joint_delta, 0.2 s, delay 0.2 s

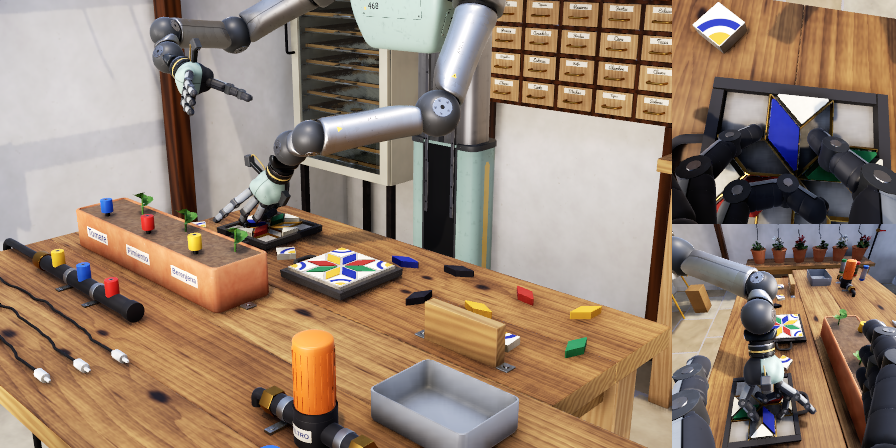R joints 40 50 -35 90 -65 33 119, 552 -142 316, 6 95 -31, 100 -4 7, 126, tips 0 -75 145, 23 74 147, 0 74 147, -23 74 147. L joints 32 10 -42 69 -65 -30 108, 516 -77 36, 3 -58 -82, -100 -6 1, 39, tips 0 30 145, 23 -103 128, 0 -27 147, -23 22 98. Torso joints 861. Base. Camera 1635 1422 646, -64 -70 -32, -73 68 -2

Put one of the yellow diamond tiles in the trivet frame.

R500500500501500499501500 L492514513536484495524498t500498500i500500500m500500500r500500500 B500500500
